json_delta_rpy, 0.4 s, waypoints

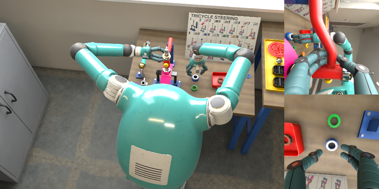R 531 -68 60, 1 0 -100, -28 96 -1, 46, tips 0 -32 145, 12 31 146, -12 31 146. L 477 102 254, 13 -99 -1, -1 -2 100, 19, tips 0 18 145, 12 -19 146, -12 -17 146. Base. Camera -630 -194 1704, 48 21 -85, 29 -95 -7

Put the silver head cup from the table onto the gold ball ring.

{"right": {"position": {"x": -0.8, "y": -0.3, "z": -1.0}, "rotation": {"roll": 0.0, "pitch": 0.1, "yaw": 0.0}, "thumb": {"thumb_x": 0.0, "thumb_y": -0.5, "thumb_z": -0.2}, "index": {"index_x": 0.0, "index_y": 0.1, "index_z": -0.1}, "middle": {"middle_x": 0.0, "middle_y": -0.2, "middle_z": -0.1}}, "left": {"position": {"x": 1.6, "y": 0.1, "z": -27.7}, "rotation": {"roll": 0.1, "pitch": 0.0, "yaw": 0.1}, "grip": 0.03, "thumb": {"thumb_x": 0.0, "thumb_y": -25.2, "thumb_z": -12.3}, "index": {"index_x": 0.0, "index_y": 22.5, "index_z": -9.4}, "middle": {"middle_x": 0.0, "middle_y": 20.3, "middle_z": -8.3}}, "base": {"forward": -0.1, "left": 0.0, "turn_left": 0.0}}
